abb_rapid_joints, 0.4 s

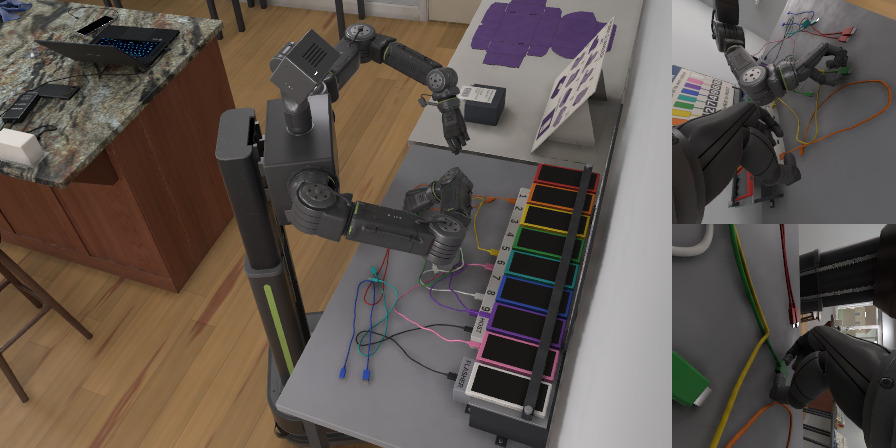R joints 70 13 -99 88 121 -70 -139, 328 88 1, -11 55 -83, -98 -19 0, 6, tips 14 25 91, 15 51 92, 5 37 62, -8 34 55, -18 33 50. L joints 92 66 -98 113 113 -48 -70, 473 181 141, 34 -6 -94, 18 98 0, 15, tips 14 -20 91, 14 -59 92, 6 -37 62, -8 -34 56, -17 -33 50. Torso joints 742. Base. Camera 199 -1282 1370, -5 70 -71, 99 -4 -11
T_ROB_R: MoveAbsJ [70.4,12.8,-99.3,87.6,121.3,-70.4,-139.4], vmax, fine, tool0;
T_ROB_R: g_MoveTo 6.3;
T_ROB_R: Set_thumb [14.1,24.8,90.8];
T_ROB_R: Set_index [15.0,50.7,91.8];
T_ROB_R: Set_middle [5.3,36.9,62.0];
T_ROB_R: Set_ring [-8.2,34.0,55.1];
T_ROB_R: Set_little [-17.9,33.1,50.4];
T_ROB_L: MoveAbsJ [92.3,65.9,-98.3,113.5,112.6,-48.4,-69.8], vmax, fine, tool0;
T_ROB_L: g_MoveTo 15.2;
T_ROB_L: Set_thumb [14.1,-19.8,90.7];
T_ROB_L: Set_index [14.0,-58.8,91.5];
T_ROB_L: Set_middle [5.5,-36.5,61.9];
T_ROB_L: Set_ring [-8.0,-33.6,55.5];
T_ROB_L: Set_little [-17.4,-32.9,50.1];
Set_torso [741.8];
Set_base [0.0,0.0,0.0];

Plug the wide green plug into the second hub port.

T_ROB_R: MoveAbsJ [70.3,12.7,-99.3,87.5,121.3,-70.3,-139.5], vmax, fine, tool0;
T_ROB_R: g_MoveTo 0.0;
T_ROB_R: Set_thumb [17.1,45.2,78.7];
T_ROB_R: Set_index [19.1,32.3,78.6];
T_ROB_R: Set_middle [5.3,36.9,59.0];
T_ROB_R: Set_ring [-8.2,34.0,52.1];
T_ROB_R: Set_little [-17.0,33.1,47.9];
T_ROB_L: g_MoveTo 15.1;
T_ROB_L: Set_thumb [14.0,-20.0,90.7];
T_ROB_L: Set_index [13.7,-59.2,91.4];
T_ROB_L: Set_middle [5.6,-36.5,62.0];
T_ROB_L: Set_ring [-8.1,-33.7,54.9];
T_ROB_L: Set_little [-17.7,-32.9,49.6];
